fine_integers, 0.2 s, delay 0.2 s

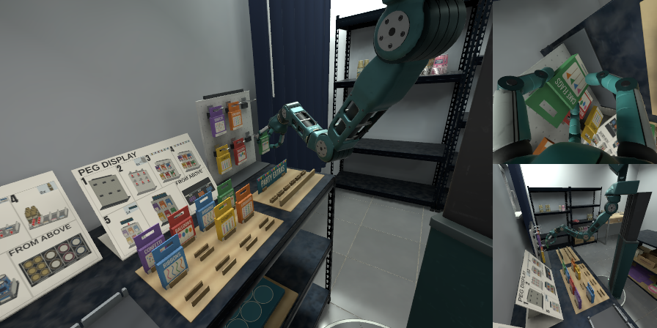R 715 9 147, 53 31 -79, -78 55 -30, 64, tips 0 -46 152, 24 14 149, -40 23 152. Base. Camera -236 462 462, 88 -31 -37, -37 -92 -11
71467,898,14691,-12449,21454,73,6358,0,-4572,15211,2420,1397,14902,-4036,2330,15230,0,0,0

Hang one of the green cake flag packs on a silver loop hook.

72017,1459,13384,-12427,21436,2,4900,0,-3294,15004,2386,1397,14892,-2372,1351,14906,0,-3,-1
